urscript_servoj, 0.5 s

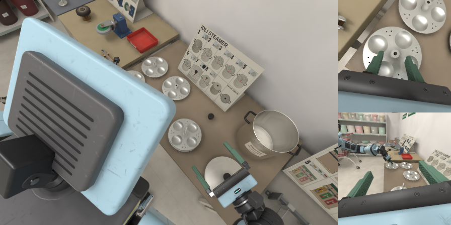R joints 23 44 37 135 -58 70 -46, 354 -273 352, 39 92 -7, 89 -36 28, 110. L joints 62 51 -44 110 -144 77 50, 571 317 61, 57 4 -82, 9 -100 1, 52. Torso joints 424. Base. Camera 207 -203 852, 36 22 -91, 55 -83 2
servoj([0.4085, 0.7631, 0.6525, 2.3602, -1.0146, 1.2241, -0.7959]) # right
rq_move(0) # right
servoj([1.0904, 0.8930, -0.7708, 1.9170, -2.5079, 1.3378, 0.8656]) # left
rq_move(135) # left
set_torso([0.424])
set_base([0.000, 0.000, 0.0000])

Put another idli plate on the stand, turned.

servoj([1.0996, 0.8468, -0.7901, 1.8289, -2.5415, 1.2952, 0.8355]) # left
rq_move(177) # left
set_base([0.000, 0.000, -0.0001])
